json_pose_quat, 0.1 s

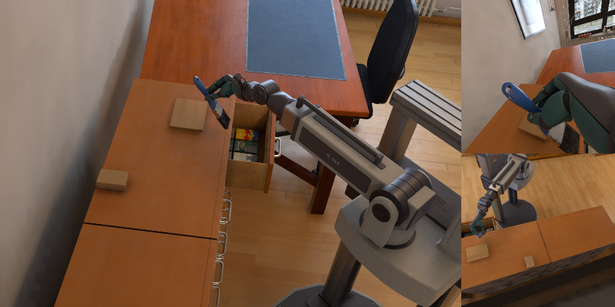R 139 -712 169, 63 -52 -58, -64 -77 -1, 17, tips 15 27 125, 20 58 122, 4 59 122, -8 29 71, -17 31 62. Camera 1129 422 1360, -50 -51 -70, -76 64 9
{"arm": {"position": [0.139, -0.712, 0.169], "rotation": [0.152, 0.834, -0.305, 0.435], "gripper": 0.017, "thumb": [0.015, 0.027, 0.125], "index": [0.020, 0.058, 0.122], "middle": [0.004, 0.059, 0.122], "ring": [-0.008, 0.029, 0.071], "little": [-0.017, 0.031, 0.062]}}

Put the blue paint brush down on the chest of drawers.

{"arm": {"position": [0.170, -0.720, 0.161], "rotation": [0.127, 0.864, -0.324, 0.364], "gripper": 0.002, "thumb": [0.017, 0.048, 0.119], "index": [0.020, 0.046, 0.118], "middle": [0.004, 0.051, 0.118], "ring": [-0.008, 0.029, 0.070], "little": [-0.016, 0.031, 0.063]}}
